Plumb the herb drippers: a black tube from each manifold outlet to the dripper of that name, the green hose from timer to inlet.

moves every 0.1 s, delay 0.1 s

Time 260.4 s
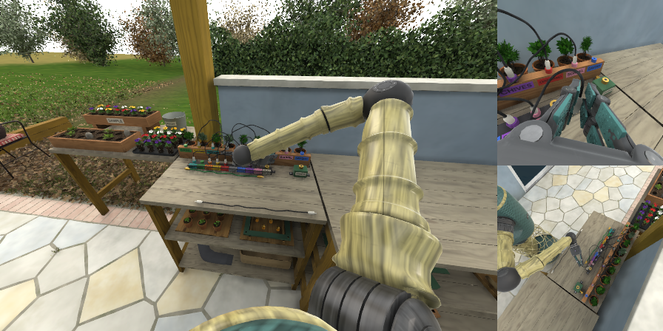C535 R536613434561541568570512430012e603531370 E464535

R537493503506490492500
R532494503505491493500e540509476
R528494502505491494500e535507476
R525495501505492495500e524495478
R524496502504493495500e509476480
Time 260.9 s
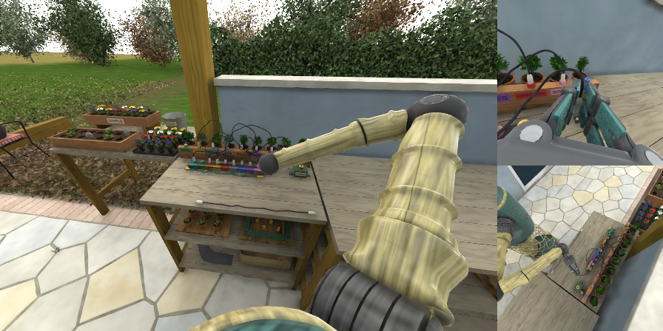C535 R552610436551528581582510444012e621535359 E464535

R522495502503493495500e500463480
R521494501504493496500e493459482
R521494501504493497500e488458483
R522496503503492497500e480458486
R521496505503493496500e477460489
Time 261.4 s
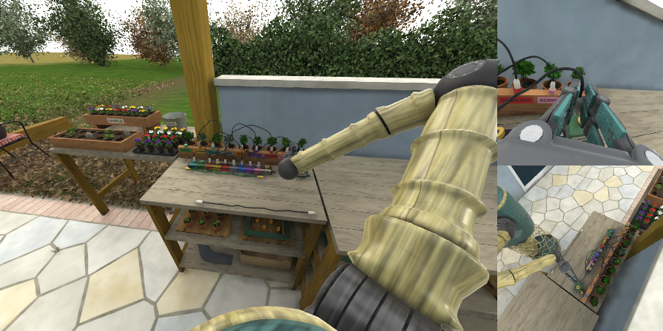C535 R565608438541518590590507458012e621517348 E464535

R518497508504493496500e476468495
R515497511504493497500e476476499
R514498513504492497500e477480502
R513499516504491497500e481487504
R510499526506489496500e493501507
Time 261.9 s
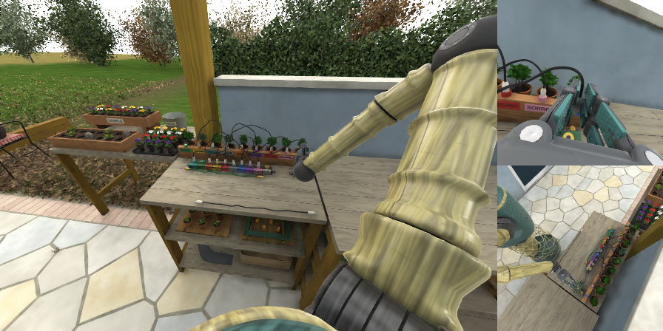C535 R575607443527508596596503472012e608500346 E464535

R508500536506488496500e503513509
R507502543504492497500e505517512
R506502541e502516512
R503501526e501511508
R500498511e500505504
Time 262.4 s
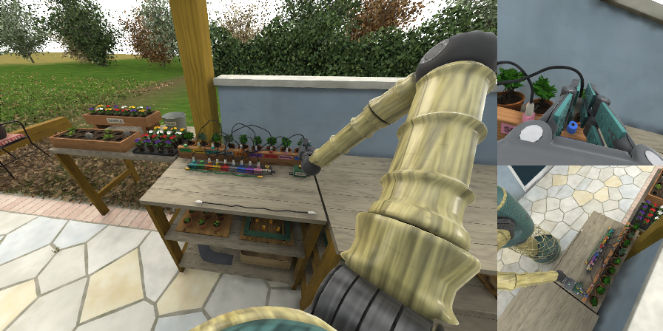C535 R579608463514500599599500486012e606505351 E464535

Re500502502
hold
hold
hold
hold
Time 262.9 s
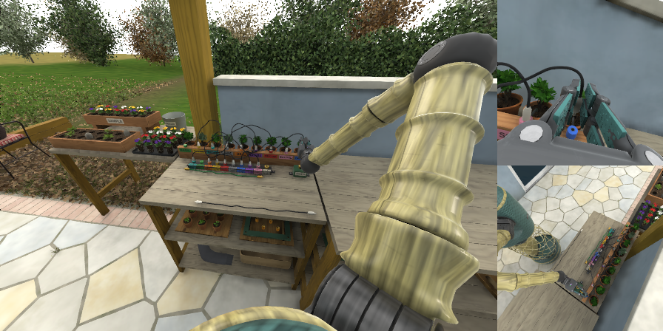C535 R579607465514500599599500486012e606506352 E464535

hold
R502502501
R502502501
hold
hold
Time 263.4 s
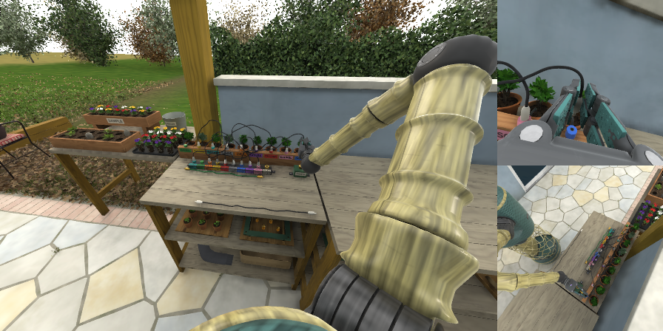C535 R579608465514500599599500486012e606507352 E464535

R502515497
R507529497
R507526501
R504515506e501513508
R501505505
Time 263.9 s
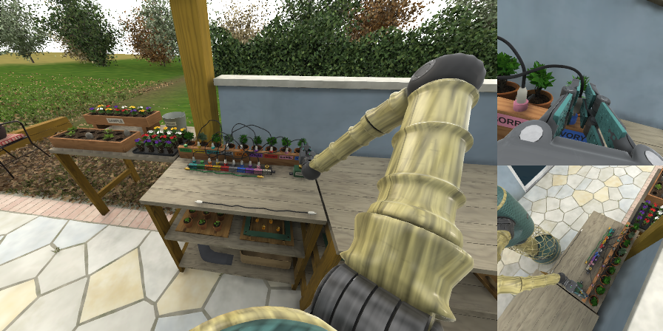C535 R582617465515500599599500485012e609514355 E464535

R500502501
R498503501
R497504502
R499508502
R502513500
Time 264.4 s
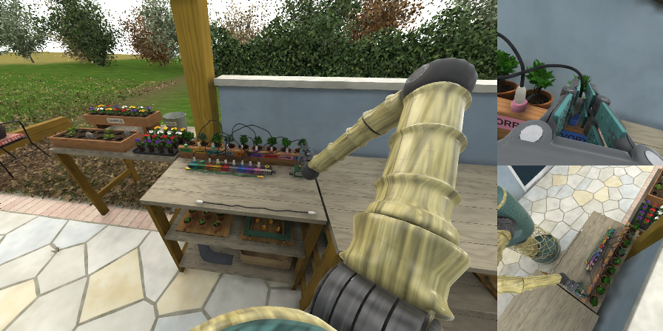C535 R582619468515500599599499485012e610517358 E464535

R502516500
R501519500498500500500
R501519500499500500500
R502518499500500500500
R502514500495500501500
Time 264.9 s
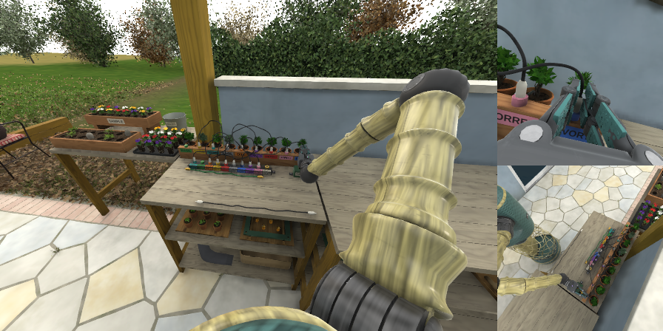C535 R582621468514495599599500486012e612522360 E464535

R502512502489500502500
R502505502492500501500
R501499500498500500500e496492498
R501498500501500500500e497496500
Re498499501
